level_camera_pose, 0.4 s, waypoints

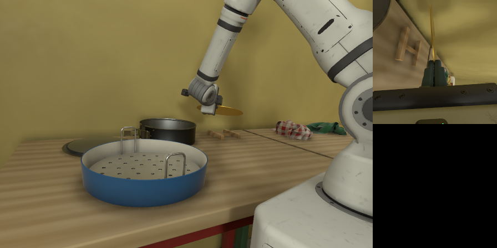R 126 88 950, 34 31 89, 11 -95 29, 1. Camera 249, 1 18 98, 100 -6 0
R532522488534531589511405529001

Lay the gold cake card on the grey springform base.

R514513471533531589510405529000
